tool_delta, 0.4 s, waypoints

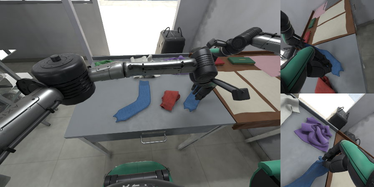R 366 343 475, 0 100 -3, 1 3 100, 0, tips 15 40 125, 23 51 126, 5 50 125, -12 47 122, -28 49 109. L 261 342 262, 2 100 1, -84 2 -54, 0, tips 14 -42 125, 21 -51 126, 4 -50 125, -12 -51 121, -27 -53 110. Base. Head -5 42. Camera 1266, 1 77 63, 100 -1 0

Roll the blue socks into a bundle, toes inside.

R501500498500500500500t503522491i497487494m500495497r500501500l500500500 L499501497500500500500t501497499i500502499m500499500r500500500l500500500 E500501
